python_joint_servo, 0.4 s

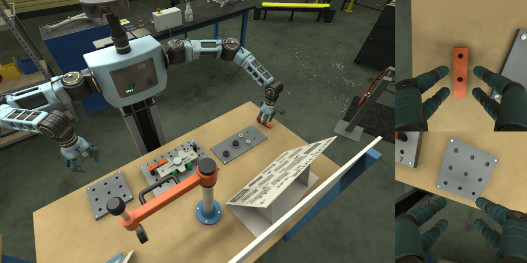R joints 78 96 -70 137 -83 94 -70, 318 -329 216, 0 0 -100, 38 -93 0, 40, tips 19 -28 131, 19 28 131, -19 28 131, -19 -28 130. L joints 82 73 -110 65 -80 65 -89, 443 564 30, 0 0 -100, 19 -98 0, 34, tips 19 25 131, 19 -25 131, -19 -25 131, -19 25 130. Torso joints 762. Base. Camera 939 -170 862, -58 33 -74, 54 84 -5
right.servo_j([1.368, 1.671, -1.229, 2.397, -1.457, 1.646, -1.223])
right.gripper.move(0.040)
right.move_thumb(0.019, -0.028, 0.131)
right.move_index(0.019, 0.028, 0.131)
right.move_middle(-0.019, 0.028, 0.131)
right.move_ring(-0.019, -0.028, 0.130)
left.servo_j([1.439, 1.273, -1.914, 1.134, -1.395, 1.131, -1.548])
left.gripper.move(0.034)
left.move_thumb(0.019, 0.025, 0.131)
left.move_index(0.019, -0.025, 0.131)
left.move_middle(-0.019, -0.025, 0.131)
left.move_ring(-0.019, 0.025, 0.130)
torso.move(0.762)
base.move(0.000, 0.000, 0.000)

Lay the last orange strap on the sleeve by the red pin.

right.servo_j([1.368, 1.670, -1.229, 2.396, -1.457, 1.647, -1.222])
right.move_thumb(0.019, -0.029, 0.130)
right.move_index(0.019, 0.029, 0.131)
right.move_middle(-0.019, 0.029, 0.131)
left.servo_j([1.388, 1.239, -1.916, 1.083, -1.365, 1.090, -1.588])
left.move_thumb(0.019, 0.024, 0.131)
left.move_index(0.019, -0.026, 0.131)
